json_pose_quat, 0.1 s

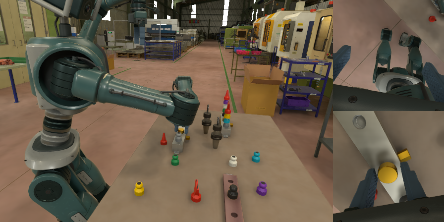R 456 -38 53, 0 -1 -100, 71 -70 1, 37. L 314 160 416, 0 0 -100, 0 -100 0, 110. Base. Camera 108 -860 457, 30 89 -34, 95 -31 2
{"right": {"position": [0.456, -0.038, 0.053], "rotation": [0.004, 0.922, 0.387, -0.003], "gripper": 0.037}, "left": {"position": [0.314, 0.160, 0.416], "rotation": [0.000, 1.000, 0.000, 0.000], "gripper": 0.110}, "base": [0.000, 0.000, 0.000]}

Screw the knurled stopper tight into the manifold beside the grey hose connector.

{"right": {"rotation": [0.002, 0.804, 0.595, -0.005]}, "left": {"position": [0.314, 0.159, 0.416]}}
